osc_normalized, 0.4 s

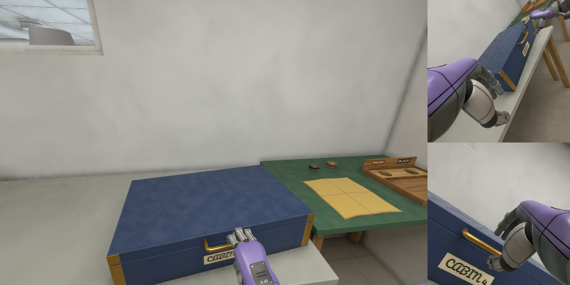R 487 -151 150, 77 0 -64, 64 0 77, 39, tips 15 20 124, 21 74 125, 4 74 125, -13 75 122. L 378 341 242, 15 -19 -97, -62 74 -24, 32, tips 14 -23 124, 21 -70 125, 4 -70 125, -13 -71 121. Base. Head -14 20. Camera 187 -23 562, 91 -23 -34, -24 -97 0

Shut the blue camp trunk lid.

[-0.128, -0.082, 0.076, 0.000, 0.001, 0.015, 0.02, -0.001, -0.027, 0.000, 0.000, 0.020, 0.000, 0.000, 0.022, 0.000, 0.000, 0.019, 0.000, 0.000, 0.000, 0.000, 0.000, 0.000, 0.000, 0.33, 0.000, 0.000, 0.000, 0.000, 0.000, 0.000, 0.000, 0.000, 0.000, 0.000, 0.000, 0.000, 0.000, 0.000, 0.000, 0.000, 0.000]
